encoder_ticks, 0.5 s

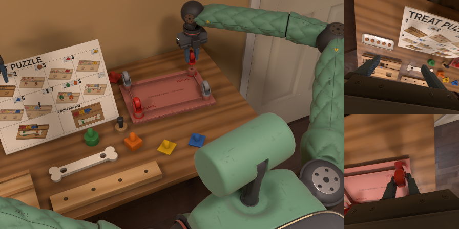R joints 108 44 -104 93 -77 88 -130, 841 -252 101, 0 0 -100, -5 -100 0, 27. L joints 137 56 -123 87 114 -99 26, 778 492 308, 0 0 -100, 0 -100 0, 110. Torso joints 499. Camera -410 417 1231, 63 -29 -71, -43 -90 -1
3282,2553,867,3108,1169,3052,565,27,3611,2682,648,3036,3346,922,2339,110,499

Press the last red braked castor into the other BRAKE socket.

3278,2554,866,3104,1164,3049,560,17,3611,2682,648,3036,3346,922,2339,110,499
